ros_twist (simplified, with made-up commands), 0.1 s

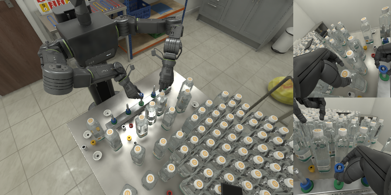R 449 56 144, 25 53 -81, 91 -42 0, 11, tips 13 22 104, 13 53 105, 5 38 52, -9 35 47, -18 35 43. L 524 122 249, -10 -10 -99, -75 67 0, 21, tips 13 -16 105, 13 -63 106, 5 -36 62, -8 -34 55, -18 -33 50. Base. Camera 831 -242 823, -43 38 -82, 64 77 3

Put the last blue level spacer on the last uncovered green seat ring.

right_twist: {linear: {x: 0.001, y: 0.002, z: -0.165}, angular: {x: 0.00, y: 0.00, z: 0.00}}
right_gripper: {position: 0.000}
right_thumb: {thumb_x: 0.000, thumb_y: 0.000, thumb_z: 0.000}
right_index: {index_x: 0.000, index_y: 0.000, index_z: 0.000}
right_middle: {middle_x: 0.000, middle_y: 0.000, middle_z: 0.000}
right_ring: {ring_x: 0.000, ring_y: 0.000, ring_z: 0.000}
right_little: {little_x: 0.000, little_y: 0.000, little_z: 0.000}
left_twist: {linear: {x: 0.000, y: 0.000, z: 0.000}, angular: {x: 0.00, y: 0.00, z: 0.00}}
left_gripper: {position: 0.021}
left_thumb: {thumb_x: 0.000, thumb_y: 0.000, thumb_z: 0.000}
left_index: {index_x: 0.000, index_y: 0.000, index_z: 0.000}
left_middle: {middle_x: 0.000, middle_y: 0.000, middle_z: 0.000}
left_ring: {ring_x: 0.000, ring_y: 0.000, ring_z: 0.000}
left_little: {little_x: 0.000, little_y: 0.000, little_z: 0.000}
cmd_vel: {linear: {x: 0.000, y: 0.000}, angular: {z: 0.00}}
